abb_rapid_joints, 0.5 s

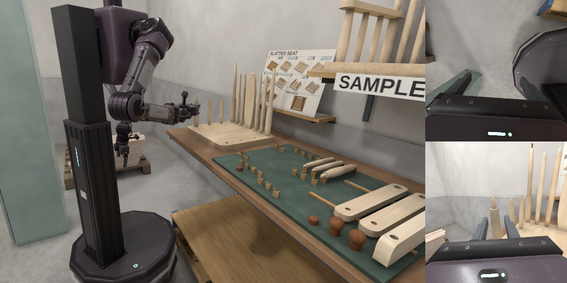R joints -43 12 -11 123 -3 15 0, 415 -117 928, 94 33 5, 33 -95 0, 36. L joints 44 43 -124 93 -34 -44 119, 187 269 574, -1 23 -97, -29 -93 -22, 110. Torso joints 741. Base. Camera -567 -951 1162, 77 55 -32, 59 -80 3
T_ROB_R: MoveAbsJ [-43.2,12.0,-10.9,122.5,-3.0,14.8,0.4], vmax, fine, tool0;
T_ROB_R: g_MoveTo 36.0;
T_ROB_L: MoveAbsJ [44.2,42.6,-123.6,92.9,-33.9,-44.1,119.0], vmax, fine, tool0;
T_ROB_L: g_MoveTo 110.0;
Set_torso [740.8];
Set_base [0.0,0.0,0.0];

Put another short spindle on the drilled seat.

T_ROB_R: MoveAbsJ [-56.0,10.5,-2.9,130.9,2.9,11.1,4.1], vmax, fine, tool0;
T_ROB_L: MoveAbsJ [44.2,42.6,-123.6,92.8,-34.0,-44.0,119.0], vmax, fine, tool0;
